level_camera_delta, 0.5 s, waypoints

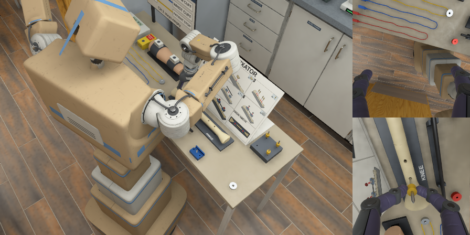R 49 1109 925, -6 100 0, -94 -6 -35, 10, tips 0 -13 146, 0 14 146. L -311 889 1073, 0 100 0, 82 0 -57, 126, tips 0 75 146, 0 -74 147. Base. Camera 1215, 0 82 57, 100 0 0

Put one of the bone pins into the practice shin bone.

R500518500500500500490t500512495i500482493 L500500500500500500500
